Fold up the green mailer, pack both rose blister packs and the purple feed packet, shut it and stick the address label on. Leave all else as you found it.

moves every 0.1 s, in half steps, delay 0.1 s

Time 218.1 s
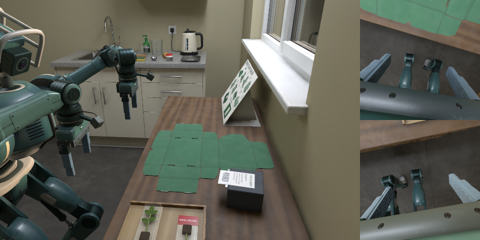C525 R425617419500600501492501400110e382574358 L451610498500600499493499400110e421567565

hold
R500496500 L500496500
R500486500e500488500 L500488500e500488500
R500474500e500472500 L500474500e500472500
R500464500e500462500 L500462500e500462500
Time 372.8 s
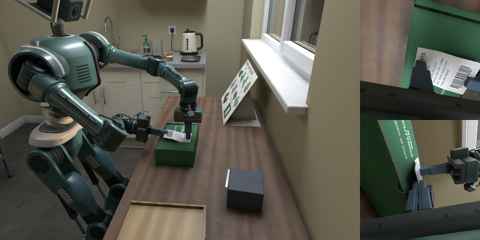C525 R487638505598517485516401497000e443607441 L509642501500600500401500515000e473580565

L496492500
L478490503e504488518
L461496507e504494530
L471510508
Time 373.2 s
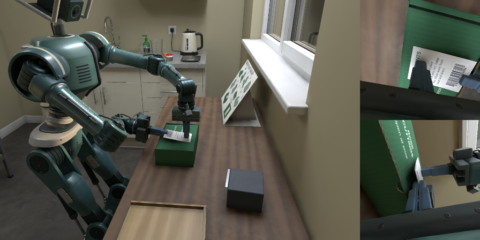C525 R486638505598517486517401497000e443607441 L506640501500600500401500515000e474579567

L488522503
L500518500
hold
R504500500 L500502500
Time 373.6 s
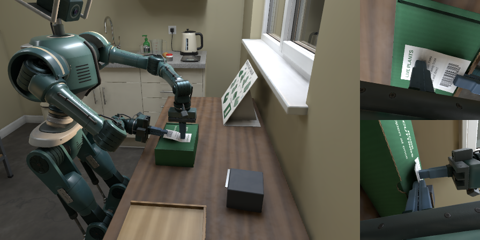C525 R486638505598517486517401497000e443607441 L503642501500600500401500515000e474580569

R506500499e492508497 L496492500
L478490503
L462496505
L470510506
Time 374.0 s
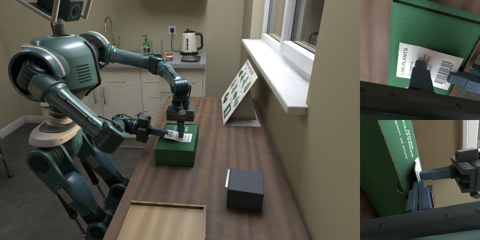C525 R487639505597517485517401497000e442608441 L500640502500600500401500515000e474579571

L484524502
L492526501
R508492499500502496514
R510486499
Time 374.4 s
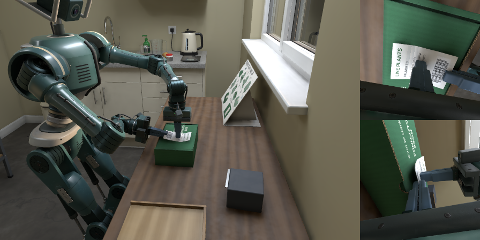C525 R486639505597518485518402497003e442609441 L498642502501600500401501515000e474581573

R508486499
R504494500
R498496500
R476492503e483520496
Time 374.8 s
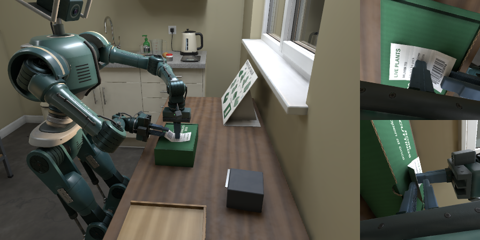C525 R487637505597517485517401498014e442608441 L498642502500600500401500515000e474581573

R450488506500498502500e465540494
R432486500501500508500e454548489
R432484488501500512540e447544480 L500512500
R457480461502500520540e440530453 L500502500
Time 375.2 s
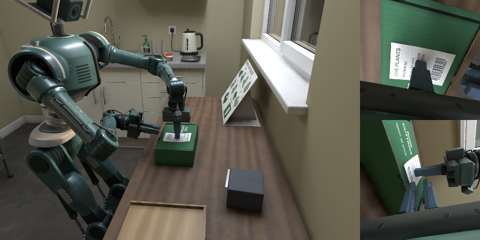C525 R474634505596522486522403497017e433617438 L498642502500600500401500515000e474581573

R488480431503500524540e436512423 L496492500
R503482411503500522533e446484408 L478490503
R506486405502500518500e458458400 L463494507
R508488404504500516500e460442402 L472510505
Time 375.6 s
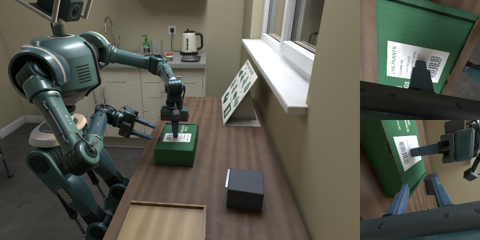C525 R473631490592537486537407495049e424617425 L494641503500600500401500515000e474580574

R508490402504502514500e454432405 L490522501
R508490400502502514500e449422410 L500518500
R507492408502500514500 L500512500
R505494445501500510500 L500502500
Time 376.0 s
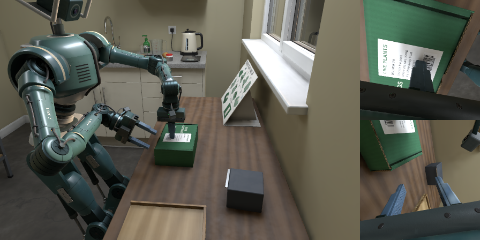C525 R474628469587547487546412493059e413602404 L492642503500600500401500515000e474581575

R504498479 L496490500
R500500500500500500500 L478488503
L463496507
R500500500 L470512506
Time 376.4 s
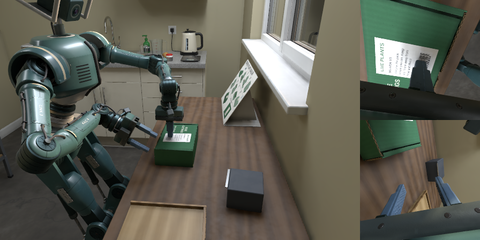C525 R474628464586550487549413492059e409596398 L487641504500600501401500515000e474581577

L490524501
L500518500
L500514500
hold
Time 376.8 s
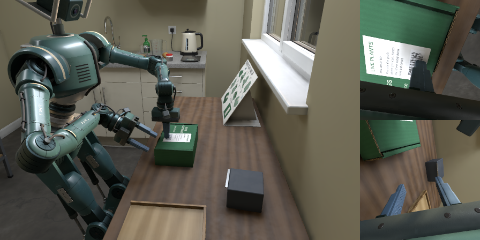C525 R475628464586550487549413492059e409596398 L486642504500600500401500515000e473582577

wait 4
R502502498
hold
hold
R502502500
hold
L502494504500500500540
R502500500 L503460512498500500540
L510438533496500498540
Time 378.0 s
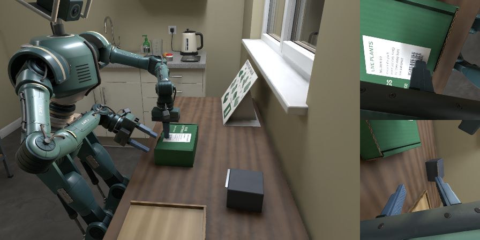C525 R475628464586550487549413492059e408596398 L486641505500600500401500515006e474581579

L513446561493500495540e501466572
L518464580491500493540
L521468586491498493532
L520468584491498493500
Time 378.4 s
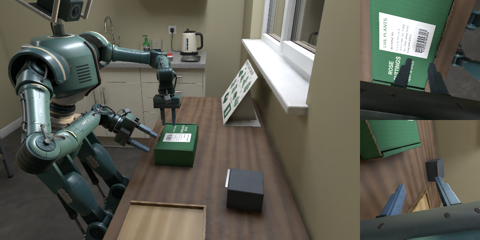C525 R475628464586550487549413492059e409596398 L489631516504600495401504515037e473576592

L518468584491500493500
L518470582489500495500
L520470584491500495500
L514478565493500495500
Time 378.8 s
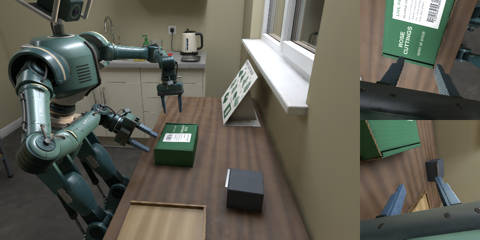C525 R475628464586550487549413492059e409596398 L493624535509599487402511514060e466574613

L506490530
L503498506
hold
hold
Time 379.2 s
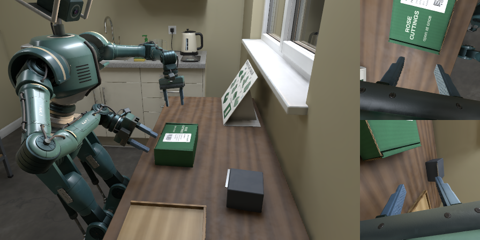C525 R475628464586550487549413492059e409596398 L495621543512598484402514513060e462572621

hold
hold
hold
hold
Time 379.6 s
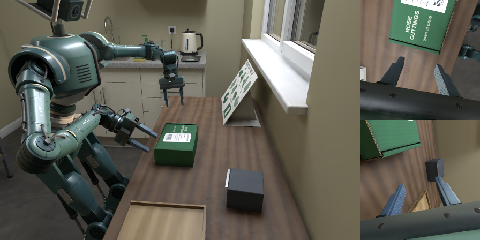C525 R475628464586550487549413492059e409596398 L495621543512598485402514513060e462572621

hold
hold
hold
hold
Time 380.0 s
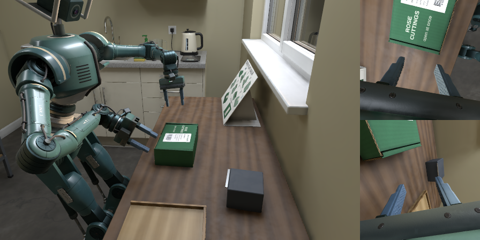C525 R475628464586550487549413492059e409596398 L495621543512598485402514513060e462572621

done
